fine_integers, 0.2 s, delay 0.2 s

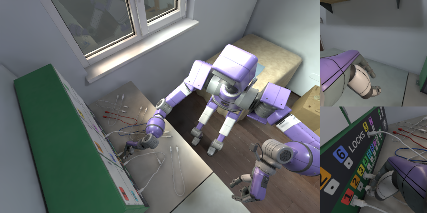R 675 -350 43, 78 -6 -63, -22 -96 -18, 0, tips 17 37 125, 16 57 126, 7 45 63, -10 43 56. L 540 202 301, 43 -44 -79, -85 -50 -18, 13, tips 15 -27 124, 15 -67 125, 6 -44 74, -10 -40 66. Base. Camera 717 36 1006, -40 -37 -84, -59 81 -7
67479,-35049,4333,-27386,4261,-13239,0,1725,3659,12455,1587,5713,12559,652,4503,6254,-1007,4285,5574,54015,20170,30132,24169,-14815,9390,1278,1522,-2730,12405,1512,-6652,12518,643,-4364,7415,-989,-3974,6606,0,0,0

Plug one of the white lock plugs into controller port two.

67088,-34875,4499,-27396,4268,-13160,0,1986,7047,10762,2292,2389,10747,648,4505,6245,-1005,4205,5653,53977,20164,30177,24169,-14818,9398,1299,1557,-2641,12436,1487,-6625,12513,635,-4384,7429,-990,-4003,6674,-8,-8,-2
